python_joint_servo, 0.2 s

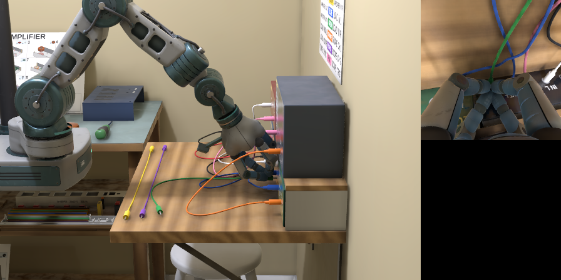R joints 64 -61 29 110 -13 11 -40, 638 -105 47, 51 19 -84, 60 63 50, 5, tips 0 -14 154, 14 0 154, 0 10 153, -7 0 152. Torso joints 552. Base. Camera 568 -1697 604, -4 96 -29, 100 3 -2
arm.servo_j([1.119, -1.062, 0.502, 1.913, -0.223, 0.191, -0.702])
arm.gripper.move(0.005)
arm.move_thumb(0.000, -0.014, 0.154)
arm.move_index(0.014, 0.000, 0.154)
arm.move_middle(0.000, 0.010, 0.153)
arm.move_ring(-0.007, 0.000, 0.152)
torso.move(0.552)
base.move(0.000, 0.000, 0.000)

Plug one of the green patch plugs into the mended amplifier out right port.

arm.servo_j([1.147, -1.103, 0.504, 1.967, -0.207, 0.027, -0.710])
arm.gripper.move(0.000)
arm.move_thumb(0.000, 0.007, 0.141)
arm.move_index(-0.017, 0.000, 0.131)
arm.move_middle(0.000, -0.017, 0.132)
arm.move_ring(0.019, 0.000, 0.132)
